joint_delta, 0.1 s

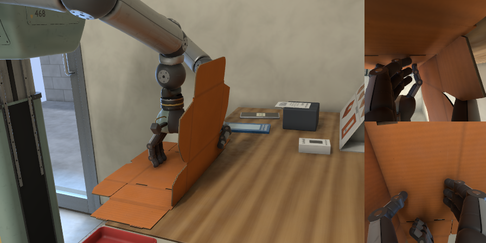R joints 83 5 -111 90 -68 -7 -2, 446 24 780, 0 0 -100, -100 5 0, 76, tips 0 -48 145, 23 48 146, 0 46 146, -23 47 146. L joints 47 56 -81 97 -24 15 -56, 512 109 800, 21 -81 -55, 98 16 14, 54, tips 0 36 145, 23 -36 146, 0 -36 146, -23 -36 146. Torso joints 738. Base. Camera 793 -760 1135, -36 89 -28, 93 37 -5

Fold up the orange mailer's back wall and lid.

R505527501549508471516502t500499500i500499501m500500501r500501501 L491491494485505500491496t500496500i500500501m500500500r500500500 T498 B500500500
